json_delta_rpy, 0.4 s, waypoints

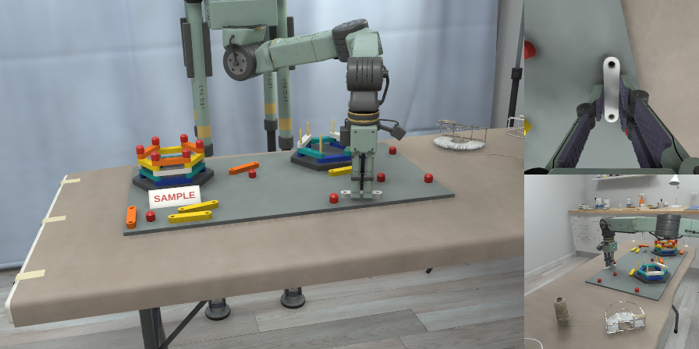R 832 142 30, 0 -1 -100, 95 -30 0, 17. Base. Camera 1828 -242 470, -92 16 -36, 18 98 -4

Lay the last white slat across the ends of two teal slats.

{"arm": {"position": {"x": -4.2, "y": -0.1, "z": 18.0}, "rotation": {"roll": 0.0, "pitch": 0.0, "yaw": 0.5}, "grip": 0.00}, "base": {"forward": -0.2, "left": -0.1, "turn_left": 0.0}}
